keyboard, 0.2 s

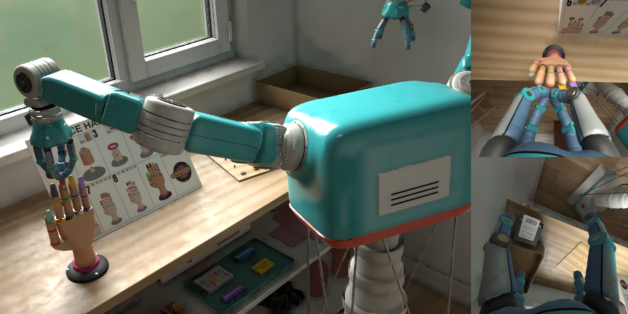R 468 469 1642, 0 100 0, -94 0 -35, 126, tips 0 -73 123, 72 0 123, 0 72 123, -72 0 123. L -412 526 989, 0 100 -4, 1 4 100, 0, tips 0 6 121, 6 0 122, 0 -6 122, -7 0 121. Base. Camera 797, -3 46 89, 100 7 0

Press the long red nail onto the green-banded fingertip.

L> a1 f1 middle -1 0 0
